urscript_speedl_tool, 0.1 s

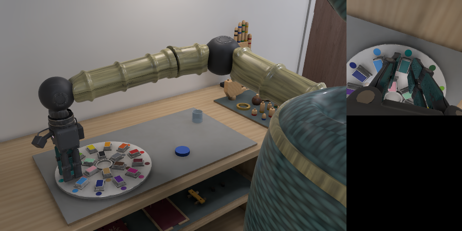R -291 533 737, 0 100 0, -57 0 82, 28. Camera 578, 0 44 90, 100 0 0

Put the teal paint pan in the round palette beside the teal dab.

speedl(in_tool([-0.019, -0.006, -0.049, 0.00, 0.00, 0.00]), a=5)
rq_move(176)
